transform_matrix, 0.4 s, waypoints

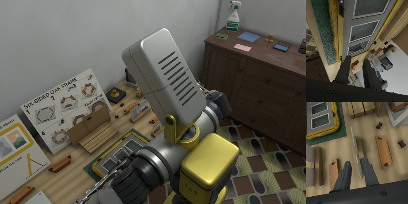R 535 -291 125, -5 60 -80, 100 3 -5, 24. L 305 29 96, 54 -54 -64, 79 5 62, 26. Base. Camera -233 399 1014, 52 -52 -67, -72 -69 -3
right matrix: 0.004 0.998 -0.055 0.535 0.797 0.030 0.604 -0.291 0.604 -0.046 -0.795 0.125; gripper: 0.024
left matrix: 0.303 0.787 0.538 0.305 0.838 0.049 -0.543 0.029 -0.454 0.616 -0.644 0.096; gripper: 0.026
base: 0.000 0.000 0.000

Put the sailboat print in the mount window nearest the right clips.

right matrix: 0.004 0.999 -0.054 0.533 0.799 0.029 0.601 -0.291 0.602 -0.046 -0.798 0.093
left matrix: 0.303 0.786 0.538 0.305 0.838 0.049 -0.544 0.029 -0.454 0.616 -0.644 0.096
